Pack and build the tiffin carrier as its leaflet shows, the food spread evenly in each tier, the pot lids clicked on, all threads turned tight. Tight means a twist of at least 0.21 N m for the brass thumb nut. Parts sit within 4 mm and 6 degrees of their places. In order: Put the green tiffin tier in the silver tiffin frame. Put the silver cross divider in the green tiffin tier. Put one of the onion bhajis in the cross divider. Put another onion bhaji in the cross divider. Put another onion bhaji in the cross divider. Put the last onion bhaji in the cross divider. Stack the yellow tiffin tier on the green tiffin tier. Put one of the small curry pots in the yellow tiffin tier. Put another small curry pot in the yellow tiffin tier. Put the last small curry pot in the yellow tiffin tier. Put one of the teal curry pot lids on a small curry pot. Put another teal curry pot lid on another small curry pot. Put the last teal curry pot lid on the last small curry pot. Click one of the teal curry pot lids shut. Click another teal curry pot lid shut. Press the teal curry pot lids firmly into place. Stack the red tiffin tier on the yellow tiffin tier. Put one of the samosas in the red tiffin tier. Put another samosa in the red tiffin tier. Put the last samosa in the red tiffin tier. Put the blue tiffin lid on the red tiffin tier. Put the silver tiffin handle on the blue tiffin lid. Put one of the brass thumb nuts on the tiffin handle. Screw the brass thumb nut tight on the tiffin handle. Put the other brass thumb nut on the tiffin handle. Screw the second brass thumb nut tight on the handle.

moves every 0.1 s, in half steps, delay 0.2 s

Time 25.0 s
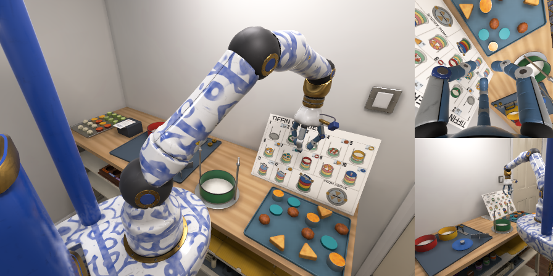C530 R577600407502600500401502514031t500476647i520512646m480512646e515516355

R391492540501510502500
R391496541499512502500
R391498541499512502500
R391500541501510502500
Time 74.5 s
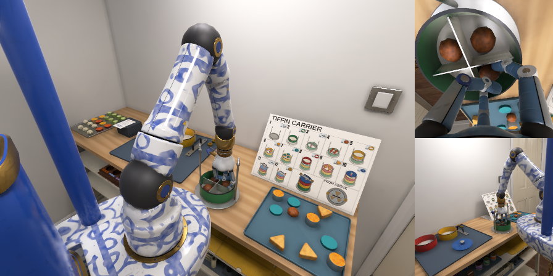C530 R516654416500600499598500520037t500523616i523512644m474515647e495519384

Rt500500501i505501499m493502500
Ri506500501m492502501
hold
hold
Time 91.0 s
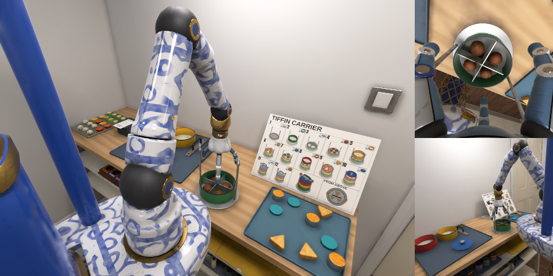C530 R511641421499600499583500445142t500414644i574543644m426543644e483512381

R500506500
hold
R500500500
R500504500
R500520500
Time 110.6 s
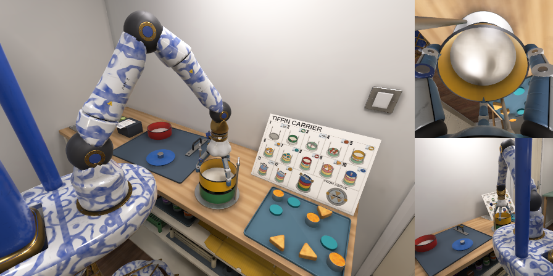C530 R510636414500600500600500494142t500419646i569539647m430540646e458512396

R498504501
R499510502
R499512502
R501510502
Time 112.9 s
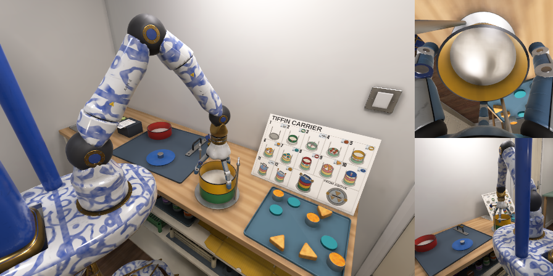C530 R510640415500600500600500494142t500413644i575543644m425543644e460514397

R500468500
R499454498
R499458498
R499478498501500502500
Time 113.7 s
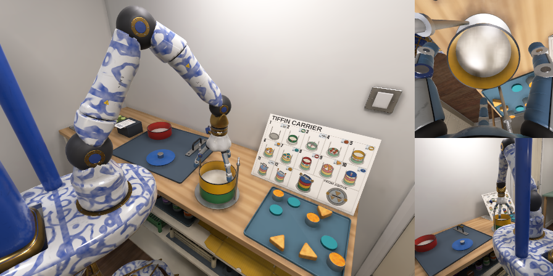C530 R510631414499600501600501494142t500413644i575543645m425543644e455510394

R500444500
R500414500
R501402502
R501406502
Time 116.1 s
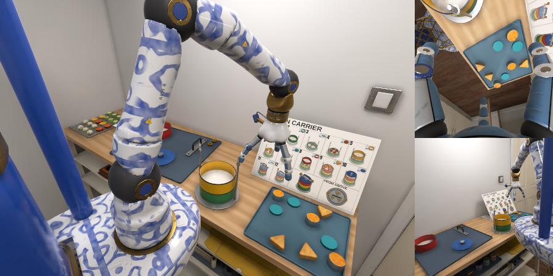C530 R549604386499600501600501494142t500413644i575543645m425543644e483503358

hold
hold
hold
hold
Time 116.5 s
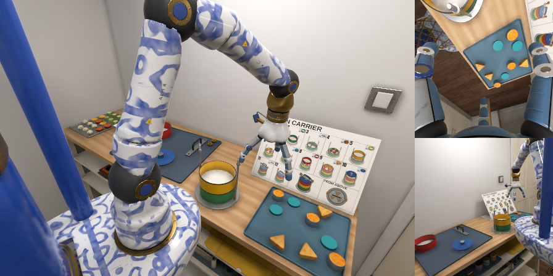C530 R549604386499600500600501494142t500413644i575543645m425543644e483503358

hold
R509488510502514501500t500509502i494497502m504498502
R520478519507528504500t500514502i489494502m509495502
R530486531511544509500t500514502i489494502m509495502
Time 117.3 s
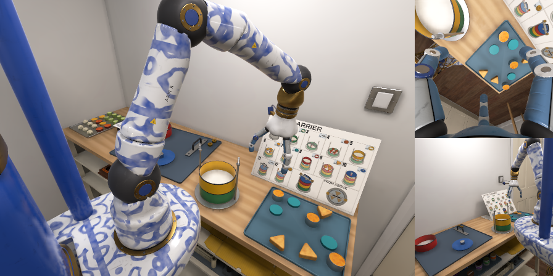C530 R556603395494599511589510456127t500427647i561535647m437536647e490507363

R541570540513556517500t500507500i490494500m510494500
R538586537511552516500t500507500i490494500m510494500
R532596530508544514500t500507500i490494500m510494500
R523600523508536512500t500508500i490494500m510494500
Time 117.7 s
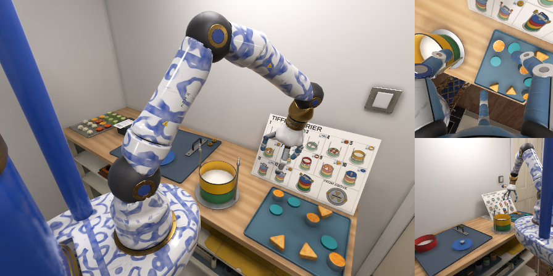C530 R565617403488597522562524426102t500436647i549528647m450529647e503516370

R520604517505528509500t500509500i490494500m510494500
R514602513504518505500t500509500i496498500m509495500
R509594508503512503500t500509500i496498500m504497500
R505574503t500509500m503498500
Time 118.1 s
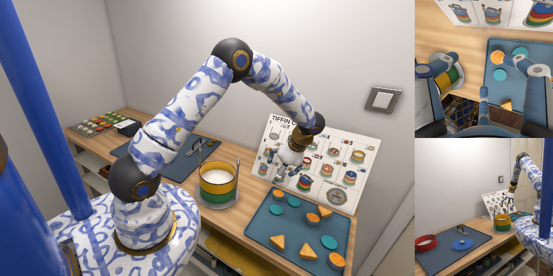C530 R569638408486595528543531415078t500447647i538522647m461522647e514529375

R502554499502504499500t500506500i499500500m501500500
R500530500i494496499m507496499
Rt500502500i499499500m501500500
Rt500502500i498499500m502499500
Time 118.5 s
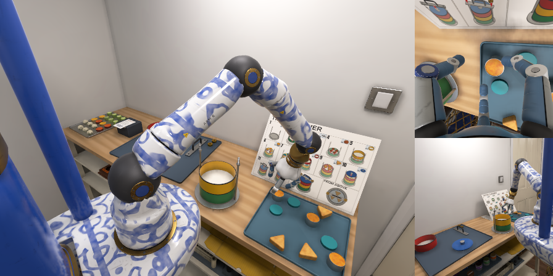C530 R569650408486594530540533414069t500455647i536521647m465521647e519535376

Rt500508499i493496499m506496499
Rt500509500i501501500m498501500
Rt500504502
Rt500506502
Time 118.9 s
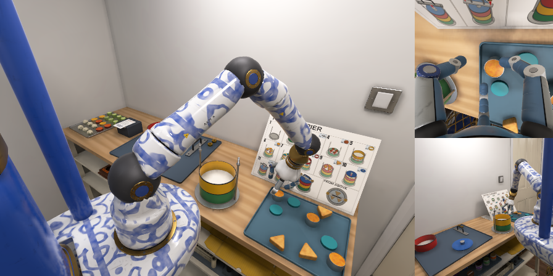C530 R569650408486594530540533414057t500461646i531518646m469518646e519535376

Rt500515495
Rt500515495
Rt500515494
Rt500511496
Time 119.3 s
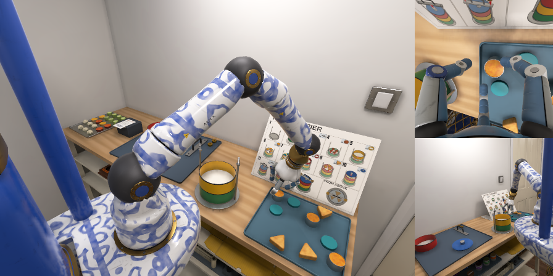C530 R569650408486594530540533414055t500475644i535520646m465520646e519535376

Rt500510497
Rt500509497
Rt500508497
Rt500508497
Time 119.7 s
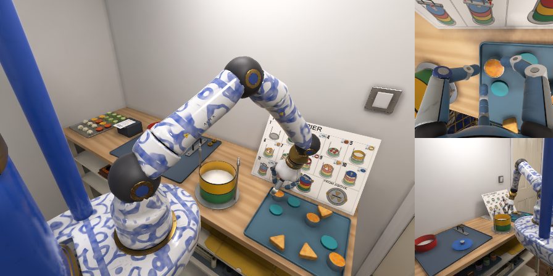C530 R569650408486594530540533414047t500487640i535520646m464520646e519535376

Rt500508497
Rt500508497
R500502500t500508497
R503516503t500508496
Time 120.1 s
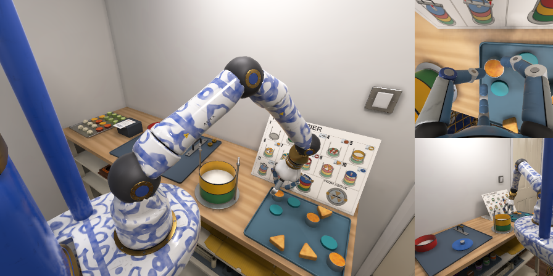C530 R569650408486594530540533414040t500497636i535520646m464520646e519535376

R504530505t500508496
R503534503t500508496
R502530501499500498500t500508495
R500518500t500509490
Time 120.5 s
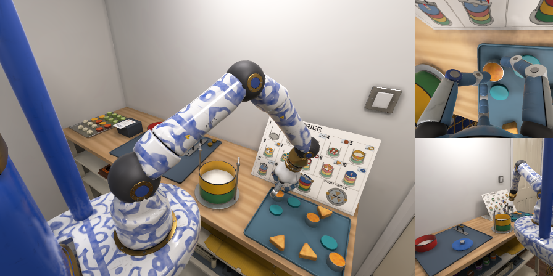C530 R570655409486594530540533414043t500507632i535520646m464520646e521539377

Rt500509492
Rt500507493
Rt500505495
R500500500i495497501m505497501
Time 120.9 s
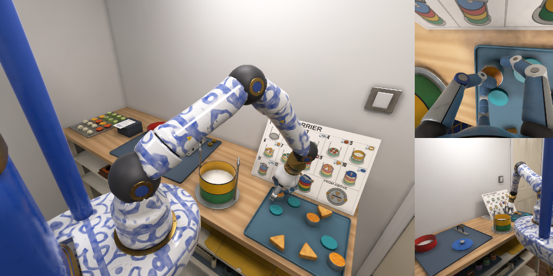C530 R570657409487595529540532414050t500518623i535520646m464520646e522540377

Ri496497501
Rt500501498i495497501
Rt500501498i494497500m506497500
Rt500501498i494497500m506497500
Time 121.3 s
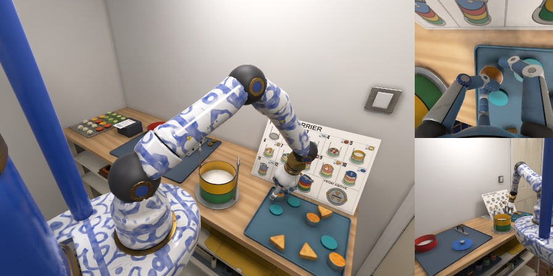C530 R570658409487595530540532414046t500520619i532518647m469518647e522540377

Rt500501498i494497500m506497500
Rt500501498i494496499m506496499
Rt500501498i492496498m507496498
Rt500501497i491497497
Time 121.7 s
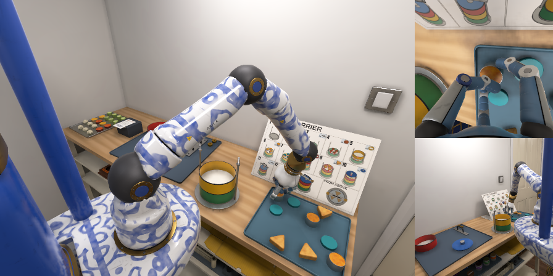C530 R570658409487595529540532414041t500522616i528515648m472515648e522540377

Ri490498498
Rt500501498i489500498
Ri489501497
hold
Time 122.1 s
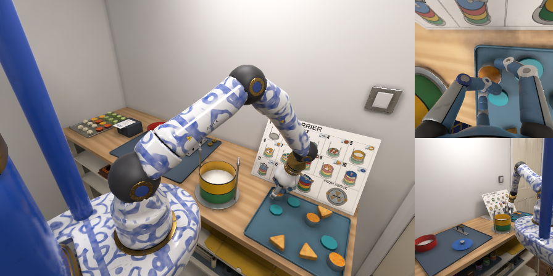C530 R570658409487595530540532414040t500523613i526514648m471513648e522540377

R500494500
R498468501
R494438502500502500500
R484412502498508501500
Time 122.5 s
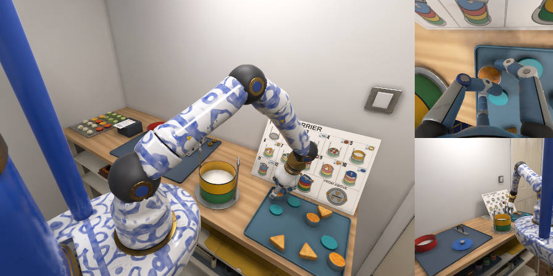C530 R570655409487595530540532414041t500524613i525516647m470513648e521538377

R474396505498512501500
R461392509498520501500
R449394512496526501500
R440404515496530501500
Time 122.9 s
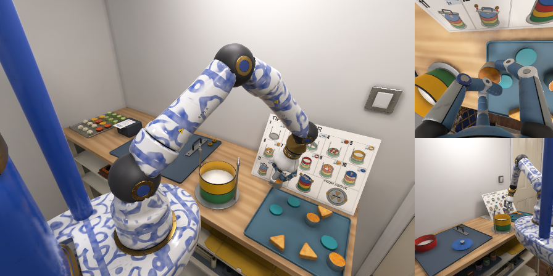C530 R565635410490595530532531411041t500523613i525516647m470513648e509524375

R434418517496534501500
R430432518496536501500
R428444518498538501500
R430458518498538501500
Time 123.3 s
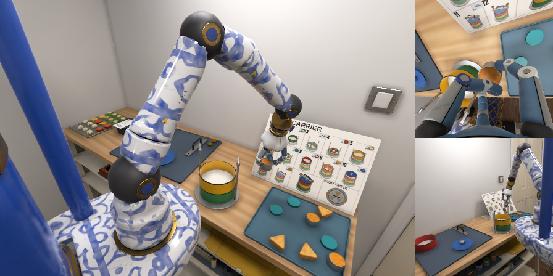C530 R552617414497596529510529405041t500524613i525516647m470513648e491510372

R430466518498538501500
R430476518501536502500
R430484518501536502500
R432490517500536500500
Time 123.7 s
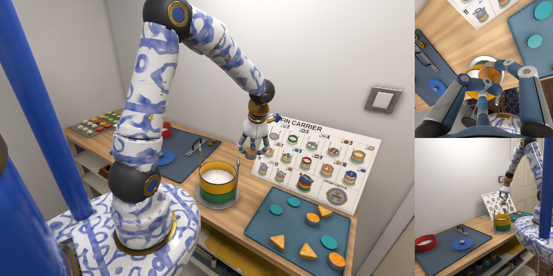C530 R540610417505596528487529405041t500523613i525516647m470513648e479505367

R430498518502536499500
R430518516504536499500
R435540514504534501500
R449568512502526501500
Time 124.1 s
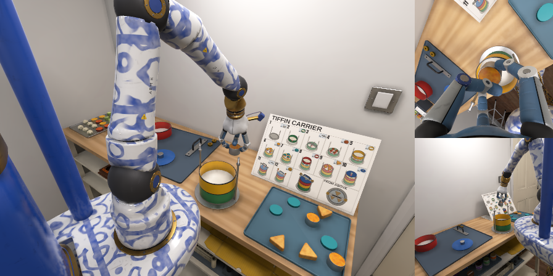C530 R524610421514595528461531413041t500523613i525516647m470513648e467500360

R469586509502518499500
R485580504500510500500
R494558500500504500500
R499530496
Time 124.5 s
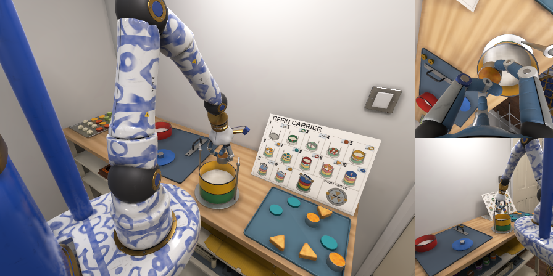C530 R516626424518595526449532420041t500524613i525516647m470513648e468503370

hold
hold
hold
hold
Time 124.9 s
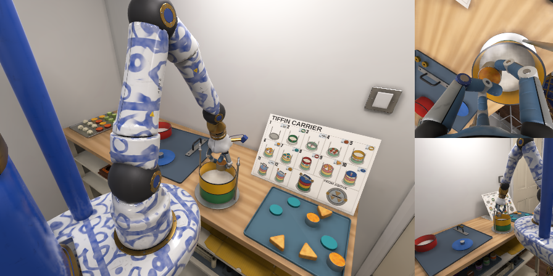C530 R516630423518595527448532421041t500523613i525516647m470513648e471504372

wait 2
R502498501
hold
R500500500
hold
R500502500
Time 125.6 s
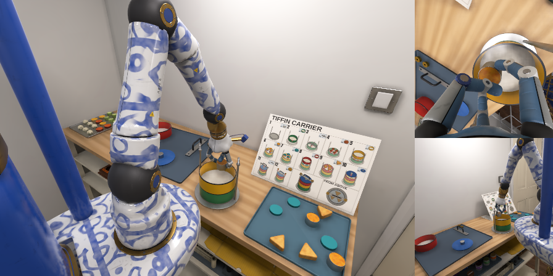C530 R516630424518595527448532421041t500523613i525516647m470513648e471505372

R502514506498496501500
R503528512494492502500
R503538510
R503540503
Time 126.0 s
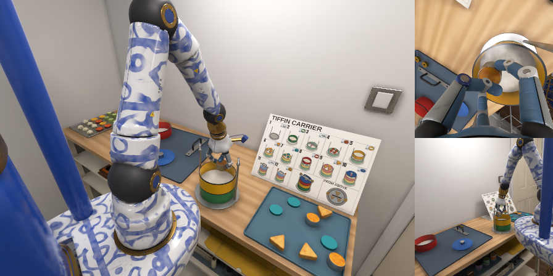C530 R516632424517595526450531419041t500524613i525516647m470513648e473506375

R502536499
R500528500
R498516501
hold
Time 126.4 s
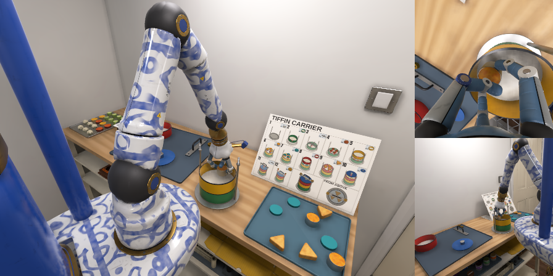C530 R517640425516596525451529418041t500523613i525516647m470513648e479510380

R499500498
hold
Rt500500503i505503500m494503500
hold
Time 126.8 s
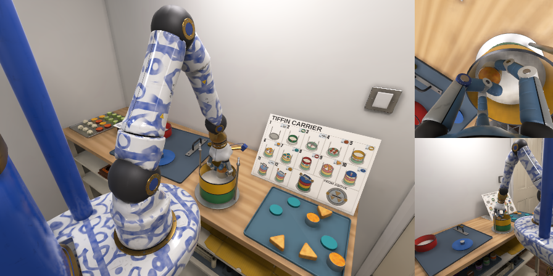C530 R516641425516595525451530418041t500524613i525516647m470513648e480510380

Rm494504500
Rt500499500i506503500m495504500
Rt500500499i506502500m498504500
Ri506502499m500503499
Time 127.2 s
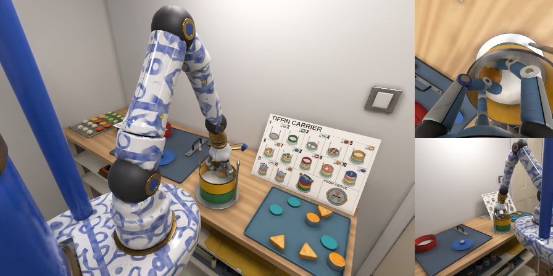C530 R516641425516595525451530418048t500523616i529518647m465516648e480510380

Rt500500501m501502499
hold
Ri501500500
Rt500500498m500501500
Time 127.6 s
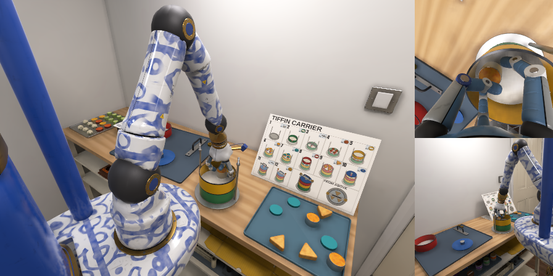C530 R516641425516595525451530418054t500523615i535521646m464519647e480510380

Rt500500498
hold
Rt500500498
R500494500t500499499
R499472498
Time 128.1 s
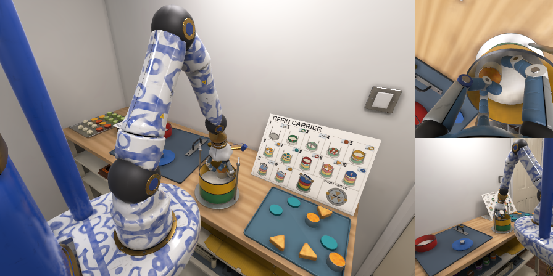C530 R516641425516595525451530418054t500523614i536521646m464520647e480510380

R497442497t500499499
R493414491
R495398489501500502500t500500498
R501392487499498502500t500500498
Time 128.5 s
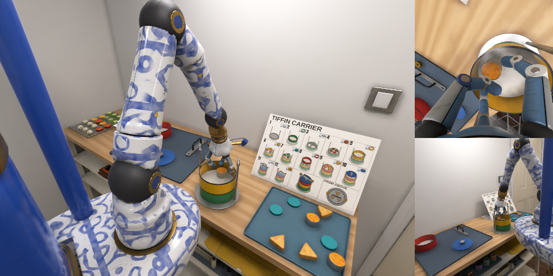C530 R516631424516595525451530418053t500522612i536521646m464520647e471505374

R512394484498494501500t500501497
R530408468496486501500t500501498
R550428450496478501500t500501500
R569458435494472502500t500500501
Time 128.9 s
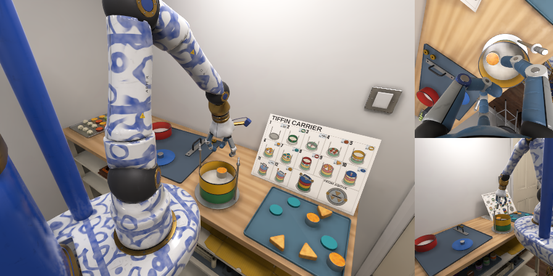C530 R518609420514596526455529416054t500523609i536521646m464520647e464499357

R576484424494466502500
R579498421496464501500t500500502
R581500419498464501500t500500502
R581504419498464501500t500500503
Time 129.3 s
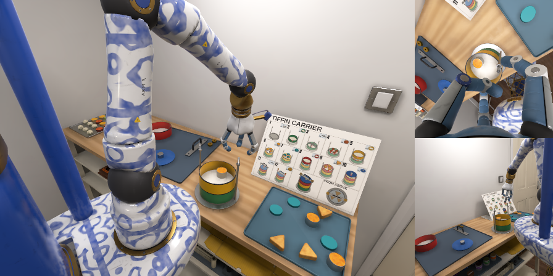C530 R533603405507596525475526407054t500523611i536521646m464520647e468499354

R581508419498464501500t500500503
R581512419498464501500t500500503
R581516419498464501500t500500503
R579522421500464500500
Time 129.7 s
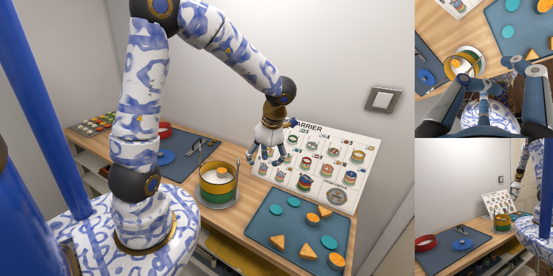C530 R547605390500597525497525403054t500523614i536521646m464520647e476501359

R577526422500464500500t500500498
R576532422502466499500t500500498
R574536425502466499500
R574544425502468499500t500500498
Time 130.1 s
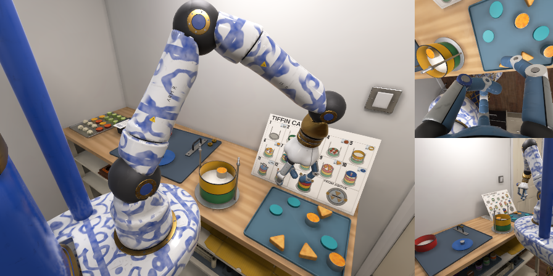C530 R565610371491596525524526407054t500523614i536521646m464520647e499511364

R573550427504468499500t500499499
R570558430504470499500
R564564434504472499500t500499500
R558574440504474499500t500500499
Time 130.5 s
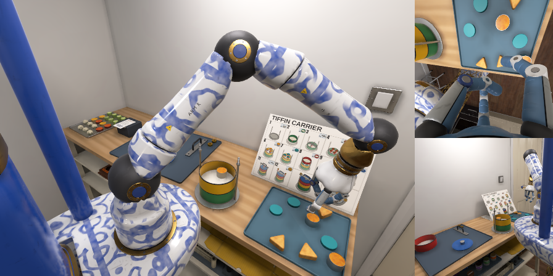C530 R580621355485596525545529416054t500522613i536521646m464520647e518525359

R554582447504476499500
R544588458502482499500t500500498
R533590470502486499500t500500498
R518576482t500500498
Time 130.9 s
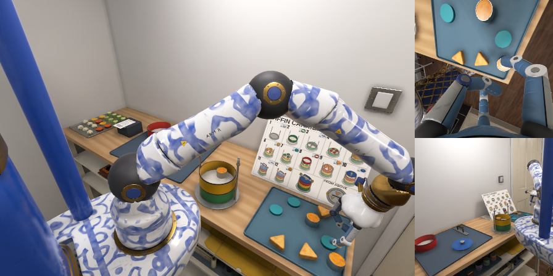C530 R591638343479595525558532426054t500522612i536521646m464520647e533543351

R508556491
R502530499499500498500
hold
Rt500501501
